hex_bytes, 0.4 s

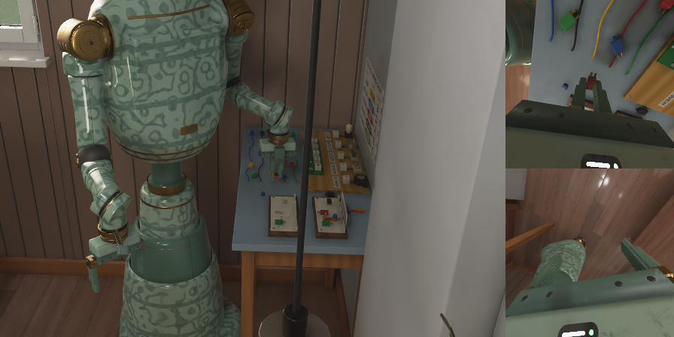R -310 910 1144, 0 100 0, -78 0 -62, 110. L 94 917 1700, 0 100 0, 99 1 15, 14. Base. Camera 972, 1 47 88, 100 -2 0

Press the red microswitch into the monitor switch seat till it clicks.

8008008008008008000006317A37DF7EA7F945DFF6800800800
